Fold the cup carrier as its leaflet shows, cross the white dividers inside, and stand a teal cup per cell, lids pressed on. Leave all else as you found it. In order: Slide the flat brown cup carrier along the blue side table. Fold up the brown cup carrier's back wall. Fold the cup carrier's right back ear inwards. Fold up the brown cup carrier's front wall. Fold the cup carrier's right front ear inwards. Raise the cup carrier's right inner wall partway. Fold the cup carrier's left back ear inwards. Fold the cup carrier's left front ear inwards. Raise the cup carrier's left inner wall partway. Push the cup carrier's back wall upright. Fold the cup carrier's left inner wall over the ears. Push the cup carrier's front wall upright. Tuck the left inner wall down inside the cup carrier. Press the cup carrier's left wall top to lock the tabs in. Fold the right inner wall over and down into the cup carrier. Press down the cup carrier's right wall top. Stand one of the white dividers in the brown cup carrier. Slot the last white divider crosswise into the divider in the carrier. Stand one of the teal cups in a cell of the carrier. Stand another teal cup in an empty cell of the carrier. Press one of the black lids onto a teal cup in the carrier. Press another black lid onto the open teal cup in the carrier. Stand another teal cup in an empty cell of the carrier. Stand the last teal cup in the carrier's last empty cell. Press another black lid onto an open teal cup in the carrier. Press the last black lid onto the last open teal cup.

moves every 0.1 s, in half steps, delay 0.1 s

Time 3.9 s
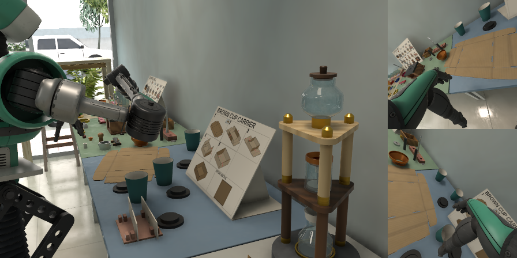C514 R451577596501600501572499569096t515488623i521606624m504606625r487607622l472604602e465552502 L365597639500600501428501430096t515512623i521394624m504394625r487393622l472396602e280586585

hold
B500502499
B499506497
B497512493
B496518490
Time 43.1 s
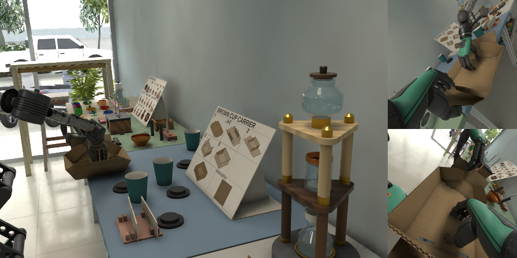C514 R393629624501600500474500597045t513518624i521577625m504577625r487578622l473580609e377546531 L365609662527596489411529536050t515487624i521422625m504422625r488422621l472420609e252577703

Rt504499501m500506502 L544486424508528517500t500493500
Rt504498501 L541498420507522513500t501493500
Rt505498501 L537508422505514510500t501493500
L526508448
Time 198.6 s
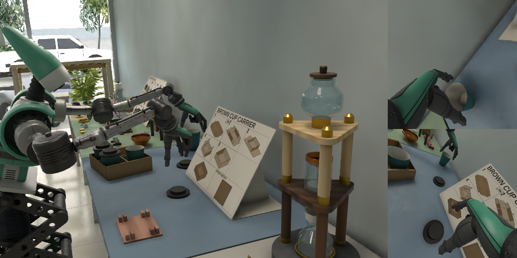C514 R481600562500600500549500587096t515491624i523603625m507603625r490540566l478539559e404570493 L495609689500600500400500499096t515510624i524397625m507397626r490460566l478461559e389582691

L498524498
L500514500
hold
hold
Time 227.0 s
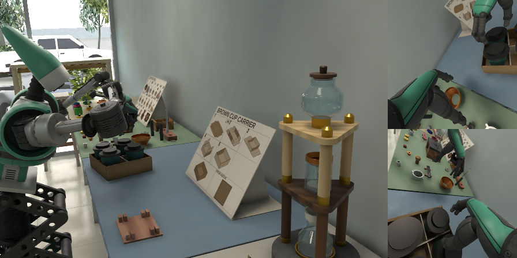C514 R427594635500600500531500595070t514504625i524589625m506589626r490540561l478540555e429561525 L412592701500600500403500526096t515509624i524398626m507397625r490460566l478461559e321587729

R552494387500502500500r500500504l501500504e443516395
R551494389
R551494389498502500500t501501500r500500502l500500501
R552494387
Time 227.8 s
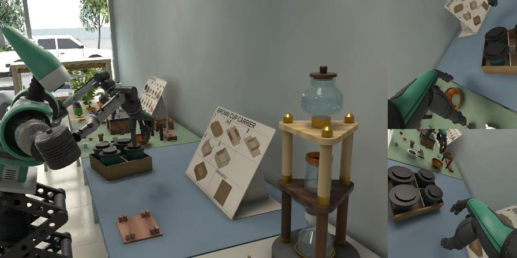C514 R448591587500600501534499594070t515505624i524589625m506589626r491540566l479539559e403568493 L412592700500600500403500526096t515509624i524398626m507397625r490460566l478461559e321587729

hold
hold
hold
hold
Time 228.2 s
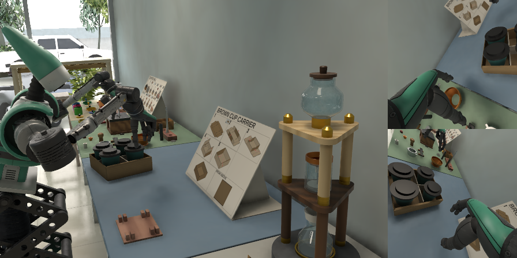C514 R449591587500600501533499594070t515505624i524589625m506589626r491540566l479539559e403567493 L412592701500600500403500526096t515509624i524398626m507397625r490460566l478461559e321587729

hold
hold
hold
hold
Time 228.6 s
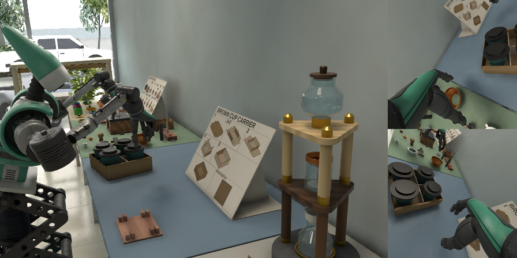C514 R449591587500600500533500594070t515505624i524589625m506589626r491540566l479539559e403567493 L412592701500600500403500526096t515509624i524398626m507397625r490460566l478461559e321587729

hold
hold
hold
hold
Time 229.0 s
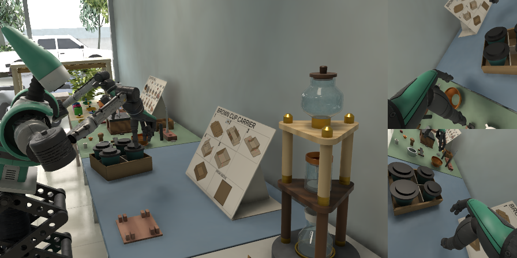C514 R449591587500600500533500594070t515505624i524589625m506589626r491540566l479539559e403567493 L412592701500600500403500526096t515509624i524398626m507397625r490460566l478461559e321587729

done
